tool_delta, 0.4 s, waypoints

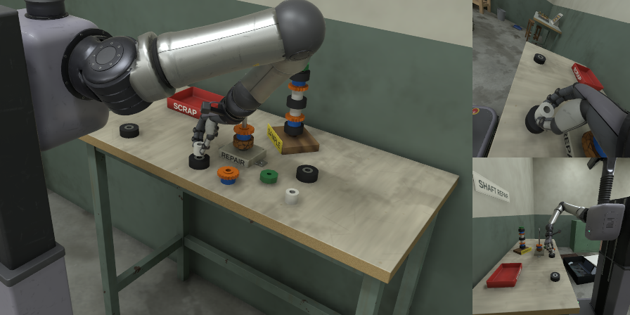R -59 547 1037, -32 94 -13, -39 0 92, 20, tips 13 20 105, 21 54 105, 5 53 105, -8 37 47. Base. Camera 1396, 2 48 87, 100 -4 0

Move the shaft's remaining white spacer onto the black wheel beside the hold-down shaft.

R496500511500500500485t500512497i499493498m500495498r500500500 B500500500
